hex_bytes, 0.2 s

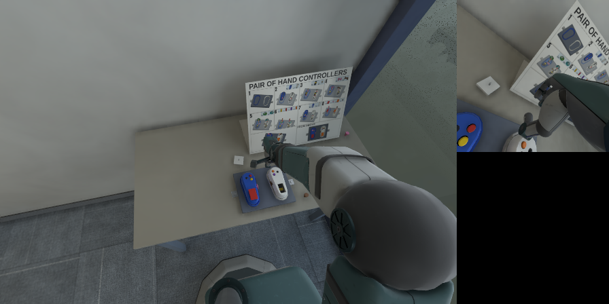R 146 689 375, 0 100 0, 1 0 100, 24, tips 17 20 106, 16 75 108, 6 44 75. Base. Head 77 60. Camera 764, 0 87 50, 100 0 0

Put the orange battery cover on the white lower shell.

7C18B08317F981D835BF9800800800800800800800800800800800800800800
